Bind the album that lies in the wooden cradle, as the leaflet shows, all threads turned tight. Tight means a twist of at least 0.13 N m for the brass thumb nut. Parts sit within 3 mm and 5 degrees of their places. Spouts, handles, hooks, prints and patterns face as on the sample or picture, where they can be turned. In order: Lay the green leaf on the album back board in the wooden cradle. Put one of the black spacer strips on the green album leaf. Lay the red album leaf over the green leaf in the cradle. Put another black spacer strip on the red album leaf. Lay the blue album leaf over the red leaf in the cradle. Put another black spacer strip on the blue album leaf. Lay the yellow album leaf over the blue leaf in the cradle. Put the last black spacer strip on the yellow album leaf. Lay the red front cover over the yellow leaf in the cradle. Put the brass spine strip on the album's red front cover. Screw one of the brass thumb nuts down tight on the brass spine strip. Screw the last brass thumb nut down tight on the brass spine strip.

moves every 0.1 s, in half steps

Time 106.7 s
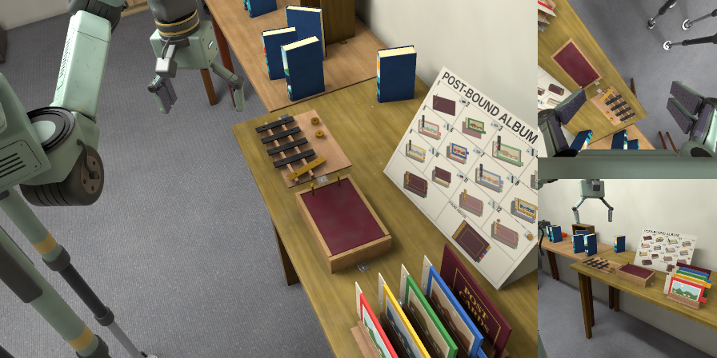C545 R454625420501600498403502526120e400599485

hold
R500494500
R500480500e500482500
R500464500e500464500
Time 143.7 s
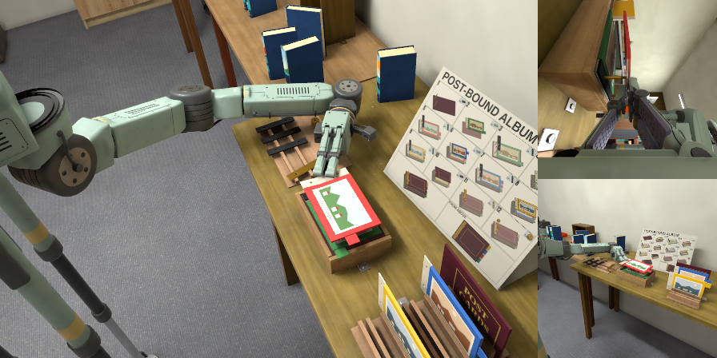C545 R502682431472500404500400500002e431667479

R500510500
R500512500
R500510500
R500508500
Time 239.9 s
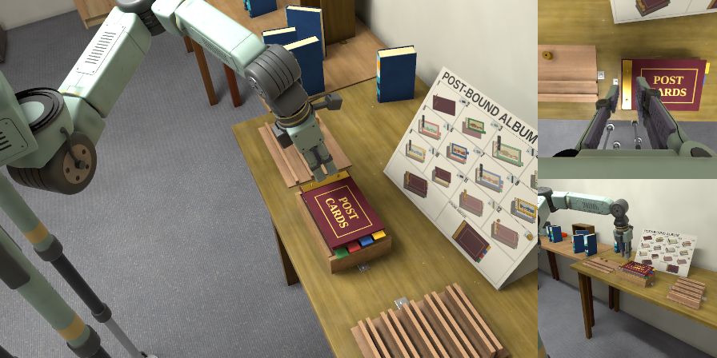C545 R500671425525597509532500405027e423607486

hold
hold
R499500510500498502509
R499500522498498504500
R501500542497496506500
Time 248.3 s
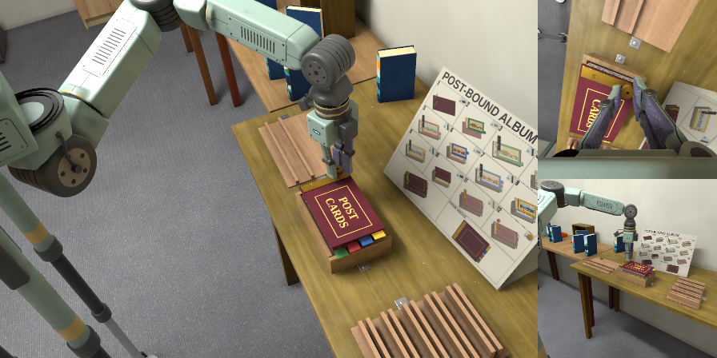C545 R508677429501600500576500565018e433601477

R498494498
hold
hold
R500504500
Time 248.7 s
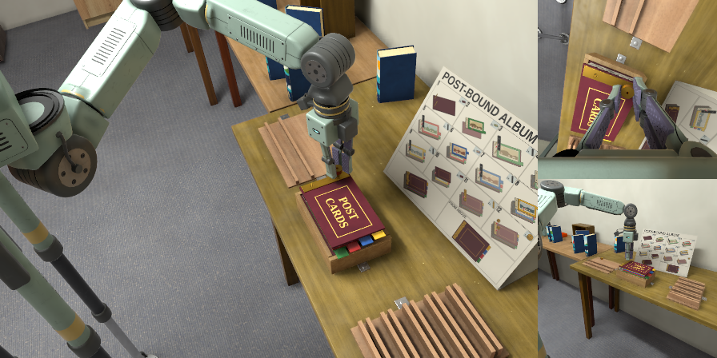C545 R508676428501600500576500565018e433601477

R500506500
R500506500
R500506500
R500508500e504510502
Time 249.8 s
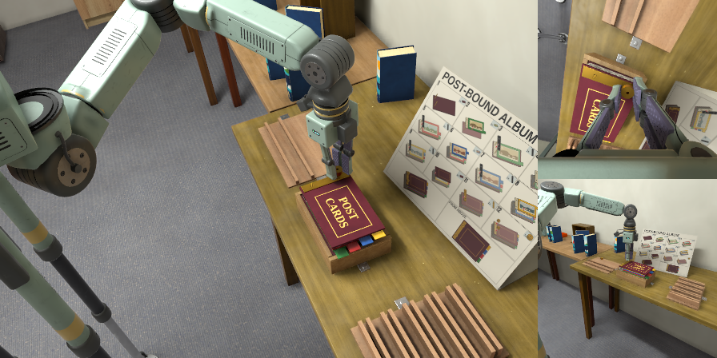C545 R508677428501600500576499565018e433602478

R502500502
R502494502
R502494502
R502498502
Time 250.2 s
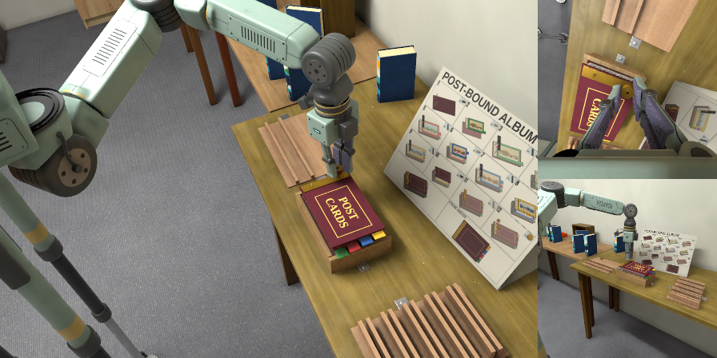C545 R508676429501600500576500565018e433601478

R502504502
hold
R500506500
R500506500
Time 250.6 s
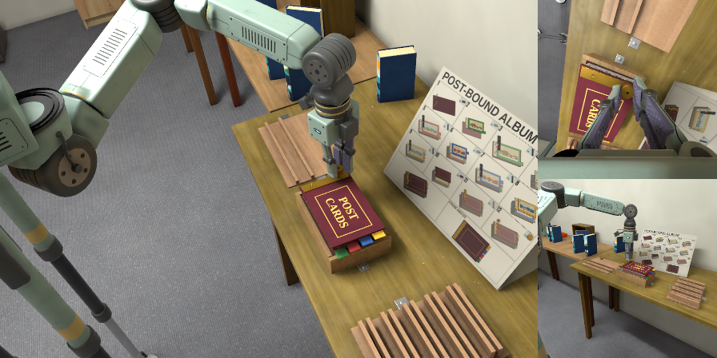C545 R508677429501600500576500565018e433602478

R500508500
R500512500
hold
R500514500
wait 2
R500510500
R500506500
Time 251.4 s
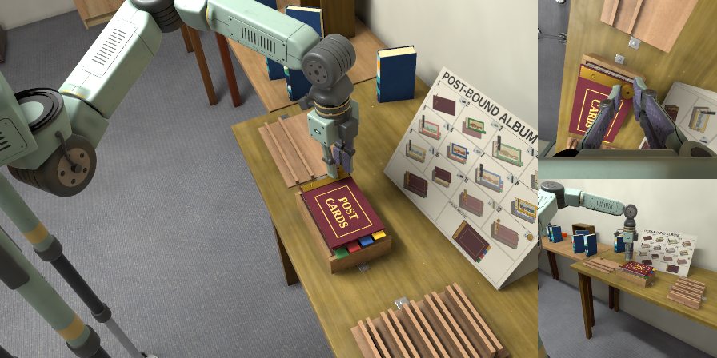C545 R508677429501600500576500565018e433602478

R500500498
R500494498
hold
R500498498
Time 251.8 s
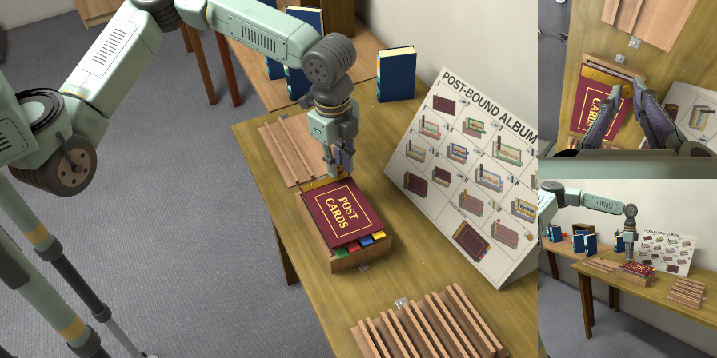C545 R508676429501600500576500565018e433601477

R500502498
R500506500
R500506500
R500506500
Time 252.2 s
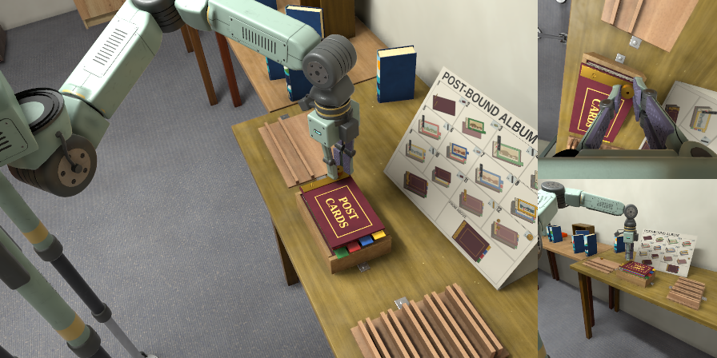C545 R508677428500600500576500565018e433602477

R500508500
R500510500
R500506500
hold
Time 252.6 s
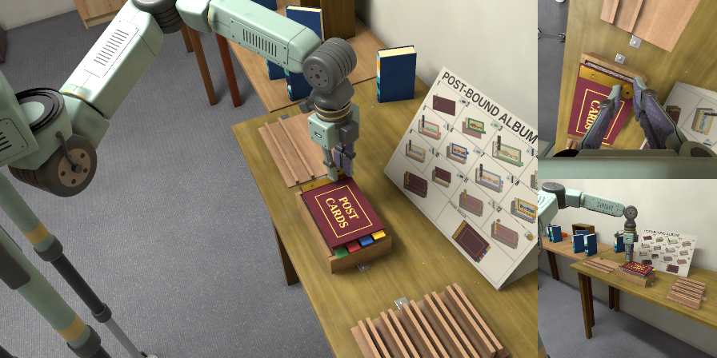C545 R508679428500600500576500565018e434602478

R500502500
hold
R500500500
hold
R500500500500508500500
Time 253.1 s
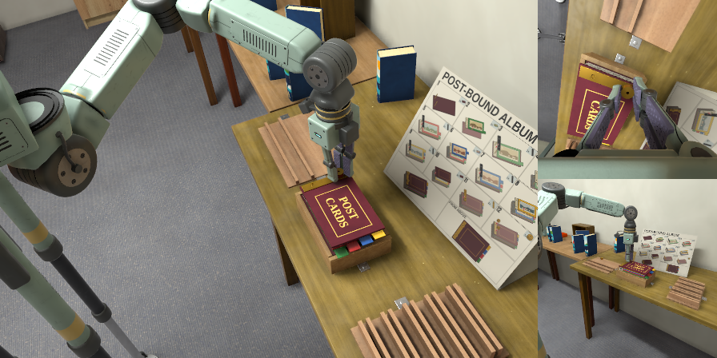C545 R508679428500600500576500565018e434602478

R500500500500548500500
R500500500500590500500
R500502500502610500500
R500502500502616500500
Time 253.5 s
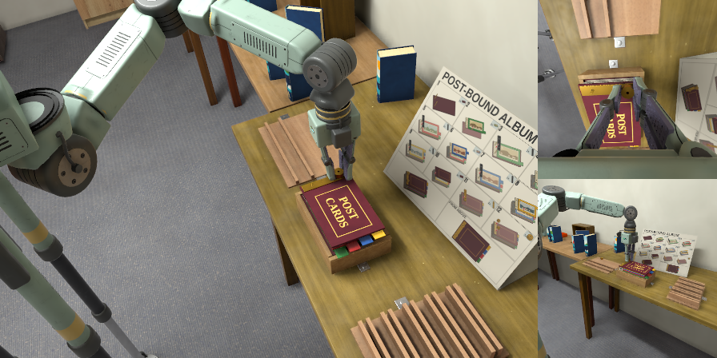C545 R508679428500600500597500526018e434606479

R500502500500614500500
R500502500500618500500
R502502500500618500500e505532507
R502502500500614502500
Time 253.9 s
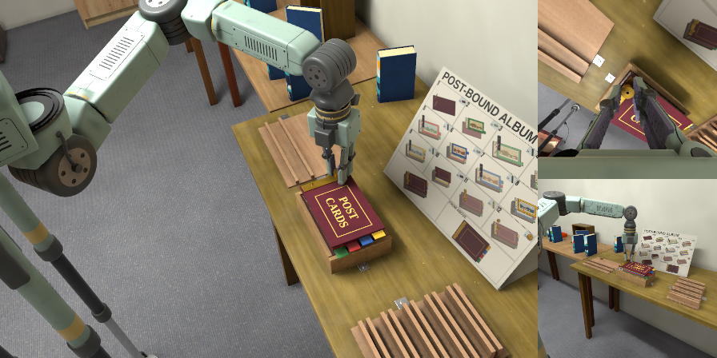C545 R508679428501600500583499445018e434611481

R500502500500618502500
R500502498500618500500
R500502498500618500500
R500502498500616500500
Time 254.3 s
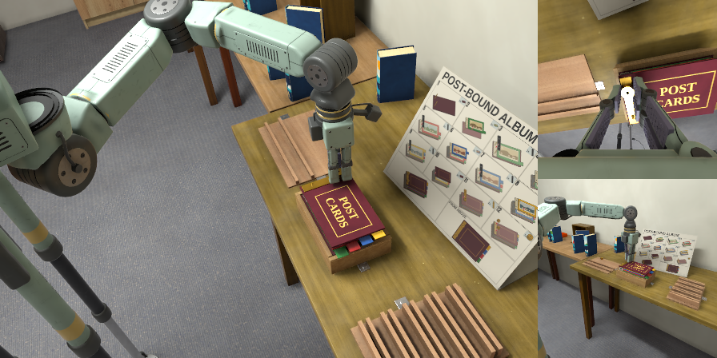C545 R509679429500600500503500400018e435616481

R500502498502618500500
R500502498502616500500
R500502498500614500500
R500502498500616500500
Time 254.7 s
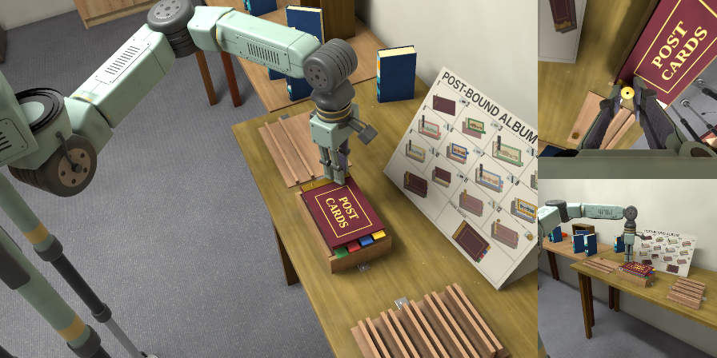C545 R509679428501600500426501433018e435619482

R500502500500616500500
R500502500500618500500
R498502500500616500500
R498502500502616500500
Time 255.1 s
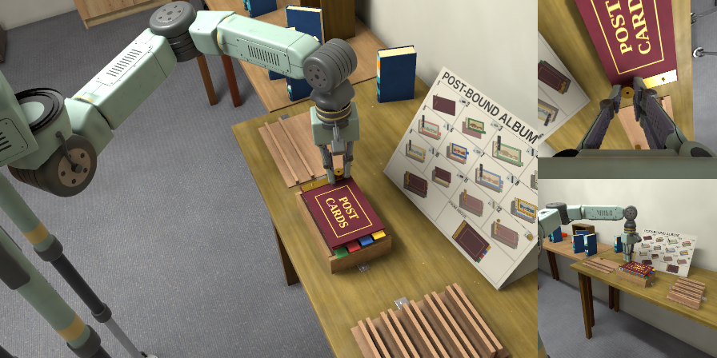C545 R509679428501600500401501511018e435622482

R498502500502618500500e504520500
R500502500502616502500
R500502500500616502500
R500500500500616500500
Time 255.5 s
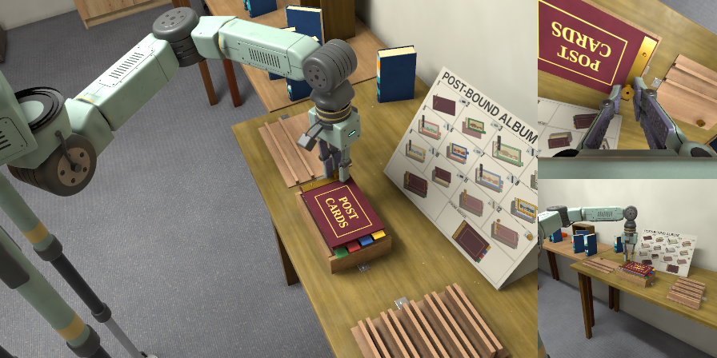C545 R508679428500600500443500582018e436625482

R500500500500618500500
R500502500502616500500
R500500500502614500500
R500500500500608500500
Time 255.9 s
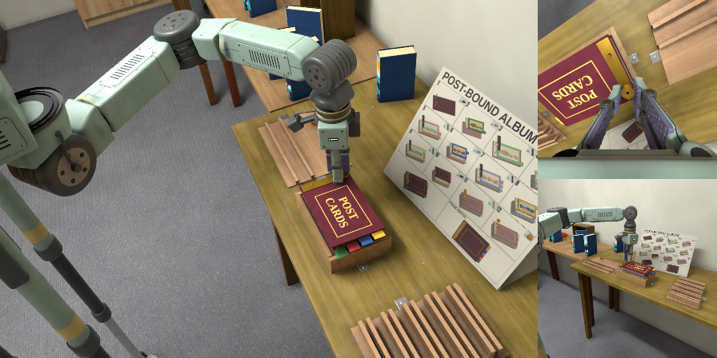C545 R508679428501600500524500597018e436627482

R500500500500570500500
R500500500500526500500
hold
hold
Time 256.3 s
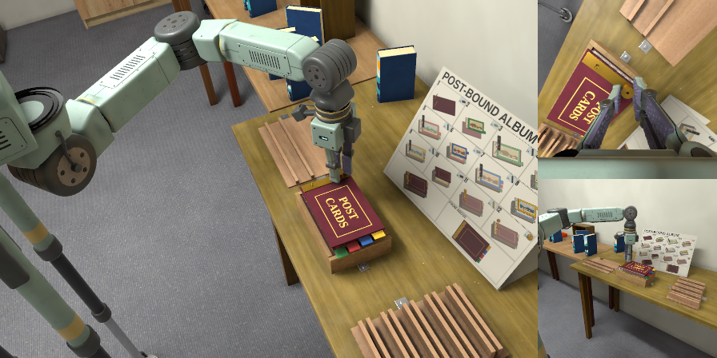C545 R508679428501600500553500585018e436627483

R500500500500500500510
R500500500500500500508
hold
hold
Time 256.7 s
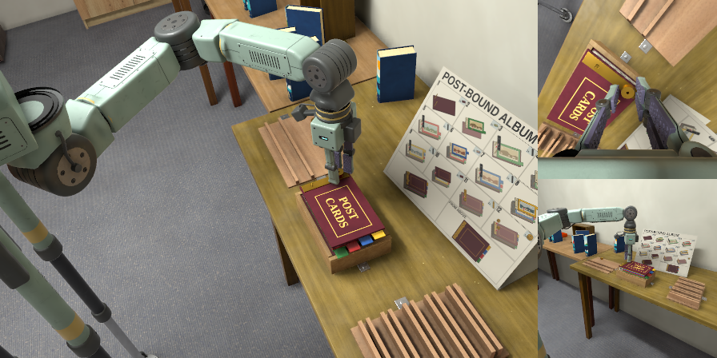C545 R508679428501600500553500585026e436627483

R500502500500492500500
R500502500500452500500
R500500500500410500500e502500498
R500498500500390500500
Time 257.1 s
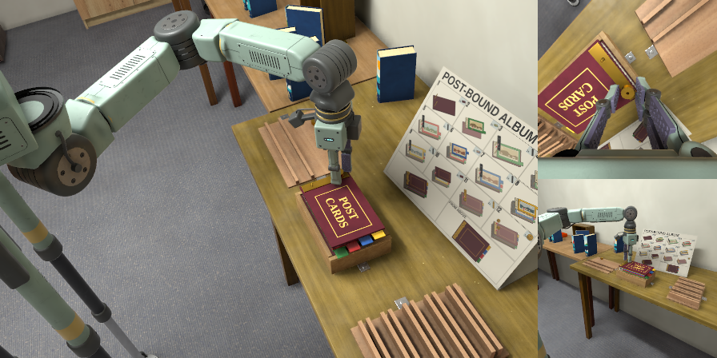C545 R508679428501600500522500597026e436627482

R500500500500384500500
R500500500500384500500
R500500500500384500500
R502500500500384498500
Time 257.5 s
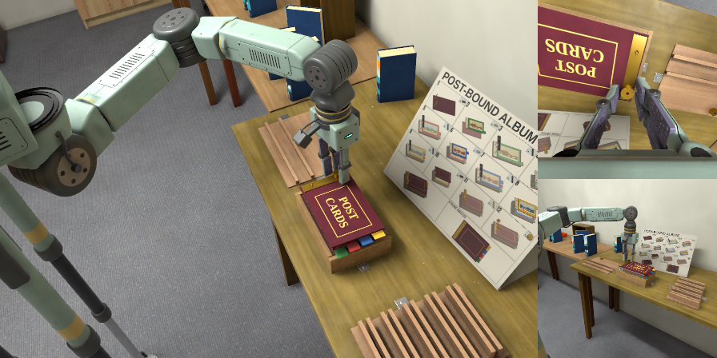C545 R508679428500600500450500586026e436625482

R502500500500386498500
R500500500498384500500
R500500500498386500500
R500500500500384500500
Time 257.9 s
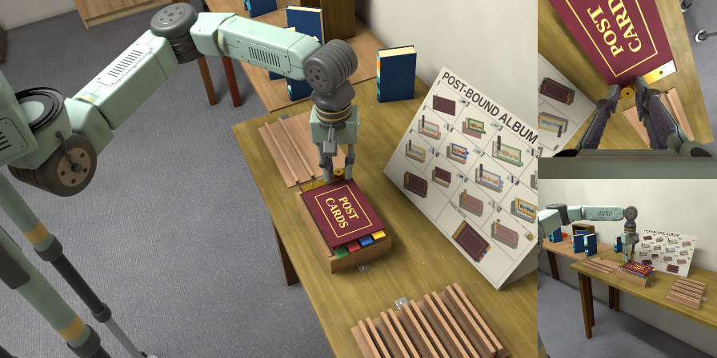C545 R508679428500600500400500510026e436622482

R500500500500382500500
R500500500500382500500e498492500
R500500502500384498500
R500500500500384498500
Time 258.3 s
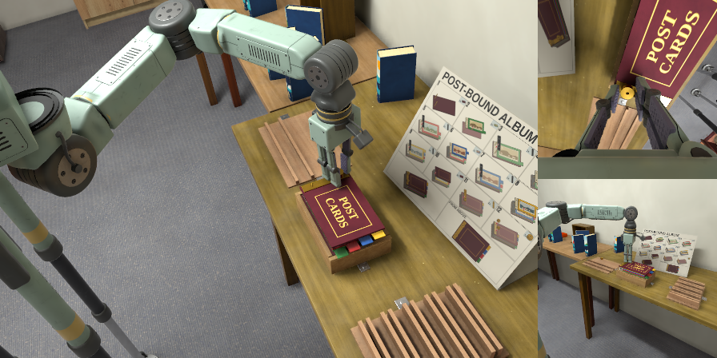C545 R508679428500600500428501431026e436620482

R500498500500384500500
R500500500498384500500
R500500500498386500500
R500500500500386500500
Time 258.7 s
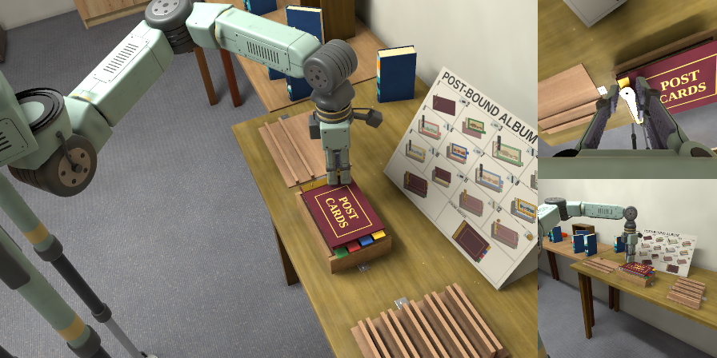C545 R508679428500600500505500400026e435616481

R500500500500384500500
R500500500500382500500e496482498
R498500502500382500500
R500498500500384498500
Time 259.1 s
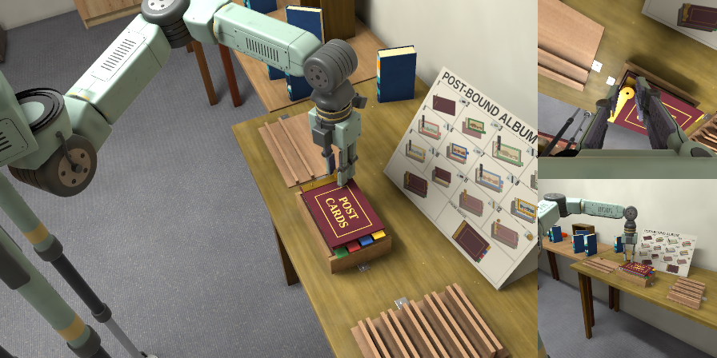C545 R508679428500600500579500438026e435612480

R500500498500386500500
R500500500500384500500
R500500500500386500500e499482494
R500500500500382500500
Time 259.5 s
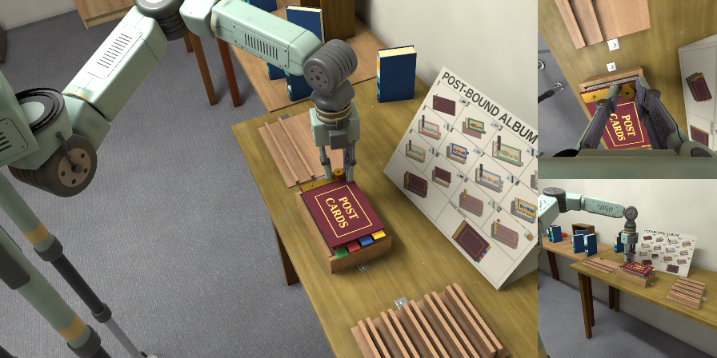C545 R508679428500600501598500518026e434607479

R500500500500392500500
R500500500500432500500
hold
R500500500500496500500
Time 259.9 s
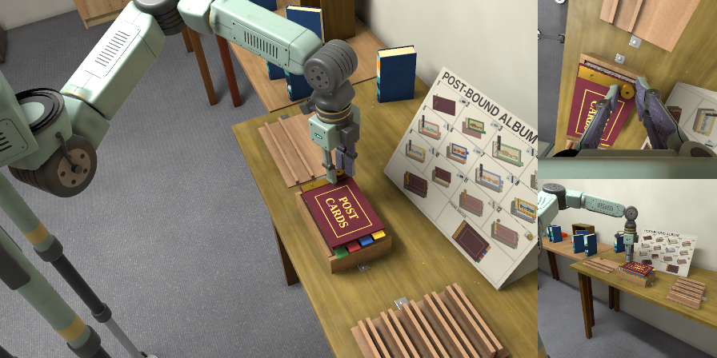C545 R508679428500600500576500565026e434603478

hold
hold
R500500500500500500474
hold
hold
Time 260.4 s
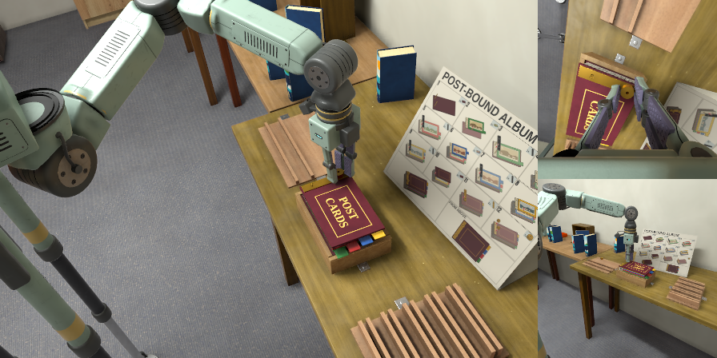C545 R508679428500600500576500565020e434603478

hold
hold
hold
R500500500500508500500
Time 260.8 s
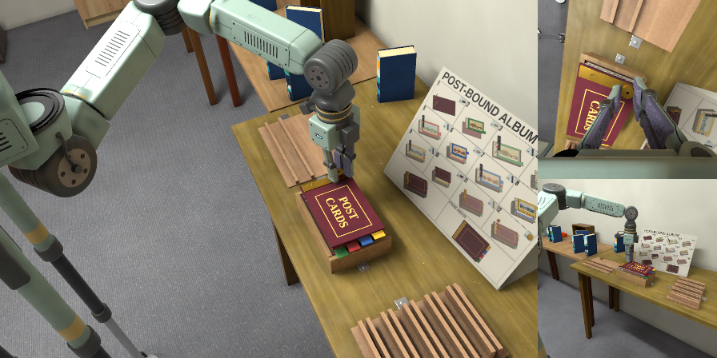C545 R508679428500600500576500564018e434603478

R500500500500548500500
R500500500500590500500
R500500500500614500500
R500500500500618500500
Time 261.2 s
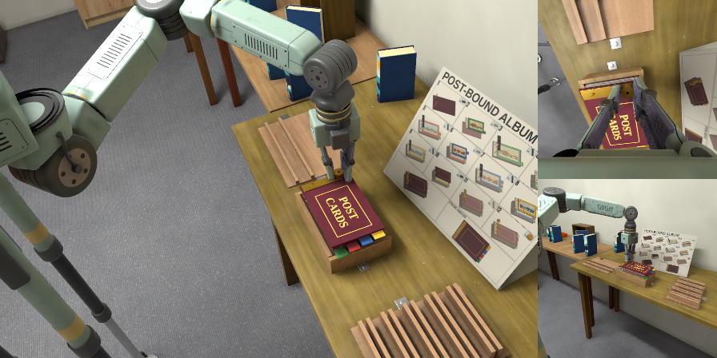C545 R508679428500600500600500504018e434607479

R500500500500614500500
R500500500500614500500
R500500500500616500500
R500500500500616500500
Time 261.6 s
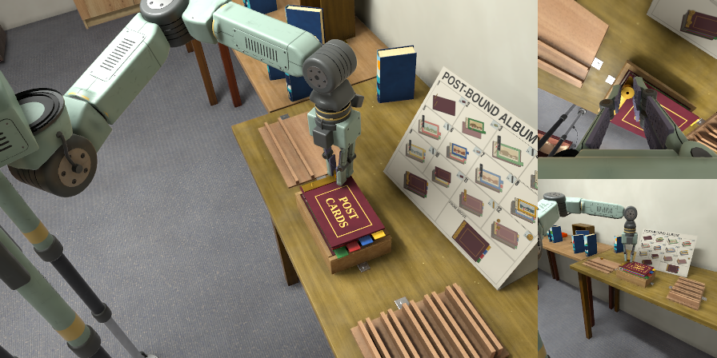C545 R508679428501600500570500428018e434612481

R500500500500618500500e503530506
R500500500502616500500
R500500500502614500500
R500500498502616500500
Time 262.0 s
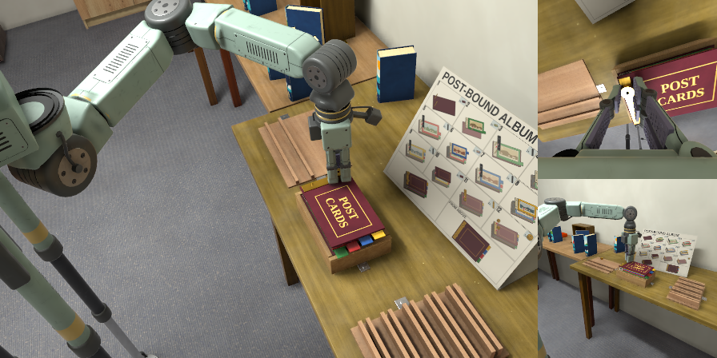C545 R508679428501600500492500400018e435617482

R500500498502618502500
R500500500500618502500
R500500500500616500500
R500500500500616500500
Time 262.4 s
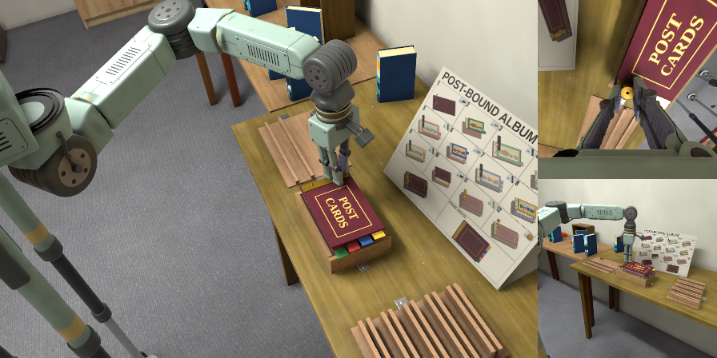C545 R508679428501600500419501441018e435620482

R500500500500614500500
R500500500500618500500
R500500500502618500500
R500500500502616500500
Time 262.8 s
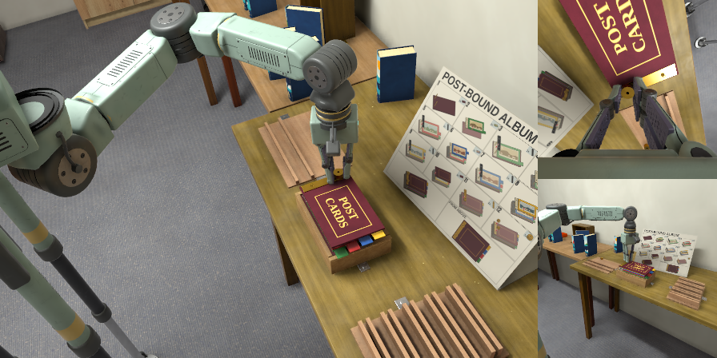C545 R508679428501600500403501523018e436623482

R500500500500614500500
R500500500500616502500e502516500
R500500500502618502500
R500498500502618500500
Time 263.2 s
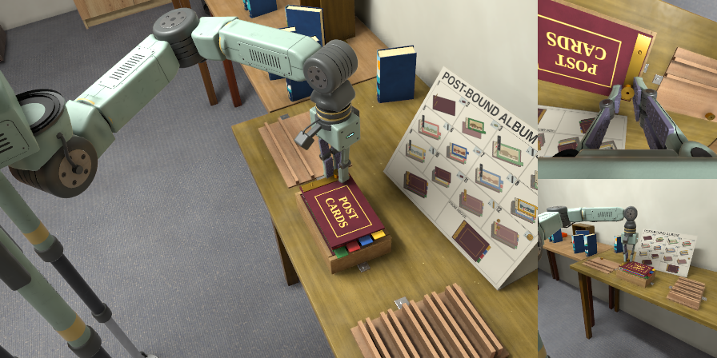C545 R508679428500600500453500588018e436625482

R500498500500616500500
R500500500500616500500
R500500500500614500500
R500498500500608500500
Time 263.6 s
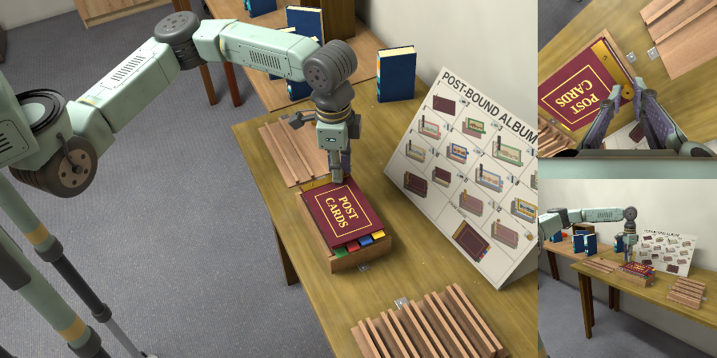C545 R508679428500600500534500594018e436627482

R500498500500568500500
R500498500500528500500
hold
hold
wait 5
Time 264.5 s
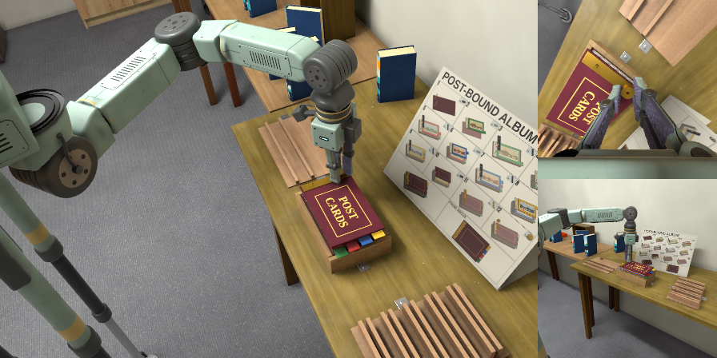C545 R508679428500600500553500585018e436628482

R500498500500500500510
R500498500500500500508
hold
hold
